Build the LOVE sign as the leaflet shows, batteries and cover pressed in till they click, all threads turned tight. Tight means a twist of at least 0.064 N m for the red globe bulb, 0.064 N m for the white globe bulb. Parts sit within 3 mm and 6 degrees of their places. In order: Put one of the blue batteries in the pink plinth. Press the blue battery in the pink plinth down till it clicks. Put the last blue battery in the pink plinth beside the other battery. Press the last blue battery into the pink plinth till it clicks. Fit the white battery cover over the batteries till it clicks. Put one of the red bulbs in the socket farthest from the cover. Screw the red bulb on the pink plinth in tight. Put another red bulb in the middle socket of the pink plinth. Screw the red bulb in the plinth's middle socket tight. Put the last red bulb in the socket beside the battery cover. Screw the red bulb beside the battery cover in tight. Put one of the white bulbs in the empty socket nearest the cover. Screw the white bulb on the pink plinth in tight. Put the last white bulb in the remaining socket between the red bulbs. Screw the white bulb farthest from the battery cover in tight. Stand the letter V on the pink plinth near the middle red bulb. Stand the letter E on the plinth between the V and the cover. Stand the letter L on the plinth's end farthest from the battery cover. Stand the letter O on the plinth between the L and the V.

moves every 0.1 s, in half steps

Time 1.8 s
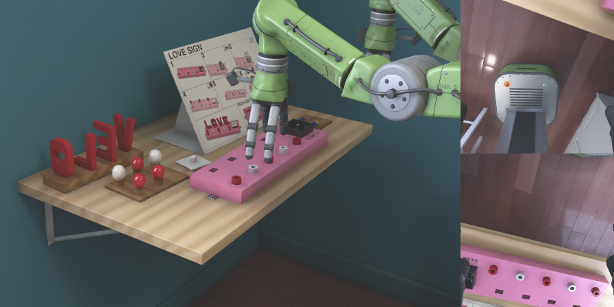C523 R591615628500600500472500404126t518426647i518574647m482574647r482426647e634579570 L524624560500600500528500596126t518574647i518426647m482426647r482574647e576577504

R501498496 L501498496
R501504496 L501504496
R501518498e499520502 L501518498e499518502
R501534498e499536502 L503534499e499536502
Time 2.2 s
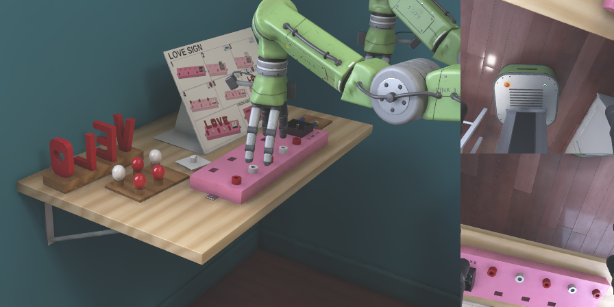C523 R591616628500600500472500404126t518426647i518574647m482574647r482426647e634581570 L524626560500600500528500596126t518574647i518426647m482426647r482574647e576578504

R503546499e500546500 L503546499e500546500
R503550499e500552500 L501550498e500548500
R501546496e500550500 L501548496e500546500
R501538496e500542500 L501540496e500542500
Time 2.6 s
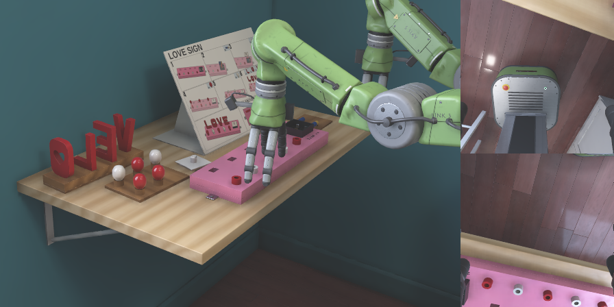C523 R591628628500600500472500404126t518426647i518574647m482574647r482426647e634592570 L524638560500600500528500596126t518574647i518426647m482426647r482574647e576589504

R503526497e499530502 L501526496e497534501
R503512499e497518503 L501512496e497520503
R501502498e499506504
L503498499
